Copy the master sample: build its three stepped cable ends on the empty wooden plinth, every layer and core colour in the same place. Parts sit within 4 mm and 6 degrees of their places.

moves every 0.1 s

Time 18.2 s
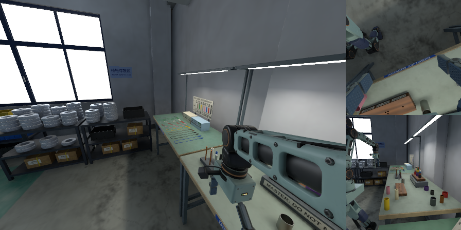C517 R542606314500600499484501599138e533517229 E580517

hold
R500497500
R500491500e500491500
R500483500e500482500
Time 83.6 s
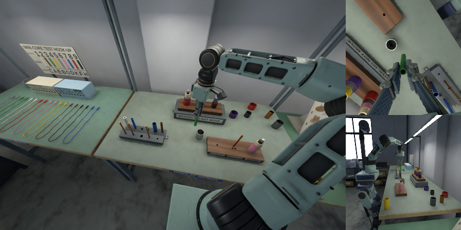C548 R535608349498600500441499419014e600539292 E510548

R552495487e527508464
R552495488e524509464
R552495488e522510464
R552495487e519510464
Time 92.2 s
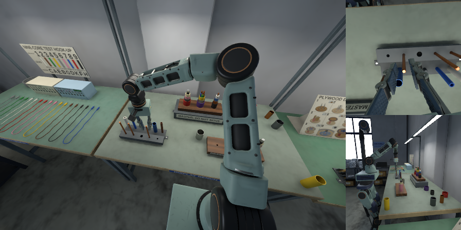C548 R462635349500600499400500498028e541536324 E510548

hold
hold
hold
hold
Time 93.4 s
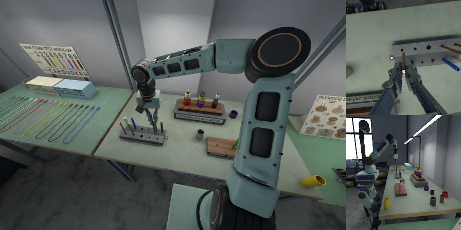C548 R477619347498600500400498506008e553527314 E510548

R552487493499509499500e537483468
R552487493499509499500e535485466
R553486492499509499500e534487464
R553486492499509499500e533490463
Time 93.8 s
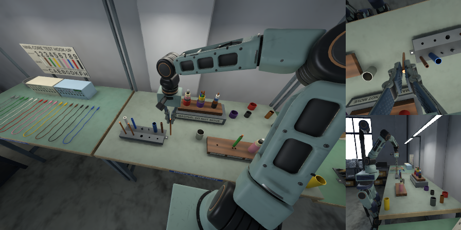C548 R500612344498600500402498519008e569520298 E510548

R553487492499509499500e531493463
R553487493499509499500e530496463
R553486493500509499500e529499463
R552486493500509499500
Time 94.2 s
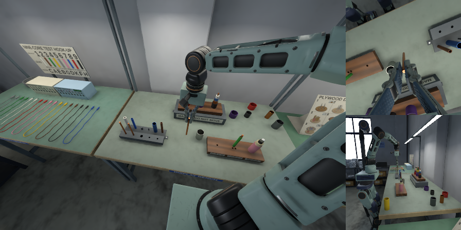C548 R523606340498600501405498532008e583518281 E510548

R553487492499509500500
R552487492499509500500e523507466
R552487493499509499500e521508468
R553486493499509499500e518508469
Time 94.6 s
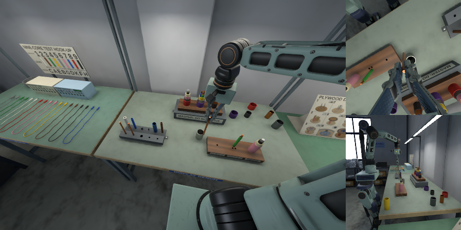C548 R546601336498600500411498545008e593521265 E510548

R553486494500509499500e515508470
R554486493500509499500
R553486493500509499500
R552487493499509500500
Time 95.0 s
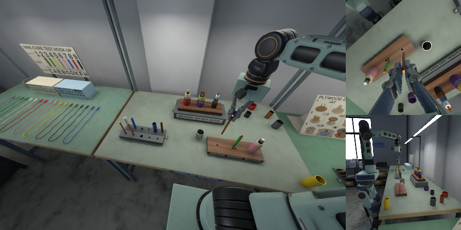C548 R569594333498600501417498556008e599524251 E510548

R552488493499509500500e508508480
R550489494500509499500e507508483
R543492494500506499500e505506487
R533496496500503499500e504505492
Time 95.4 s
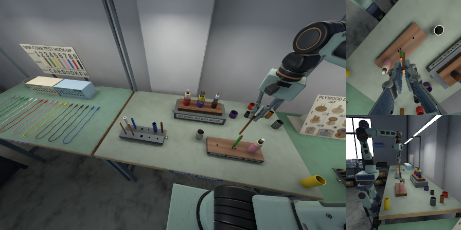C548 R588590330497600501424498565008e602528244 E510548

R518499498
R506500500
hold
hold
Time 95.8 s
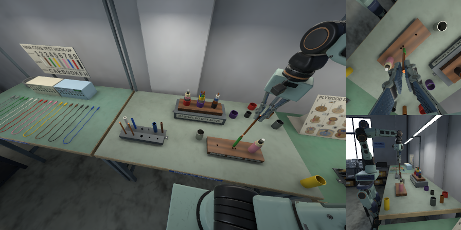C548 R592590330499600501424498565008e603528242 E510548

R499512499
R499524498
R500530499
R501531500e509510501
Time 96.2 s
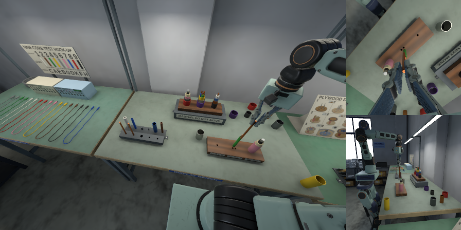C548 R591601329499600501424498565008e604530242 E510548

R500532500e510511502
R500532500e508509502
R500531500e507508503
R500532500e507509503
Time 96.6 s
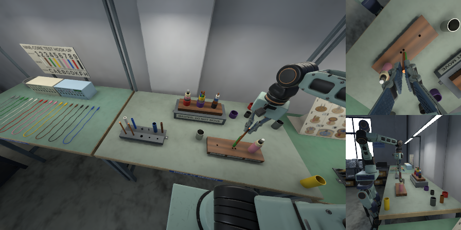C548 R591615329498600501424499565008e608534243 E510548

R500531500e507509504
R500528499e506508504
R500520500e504506503
R500513500e503504502
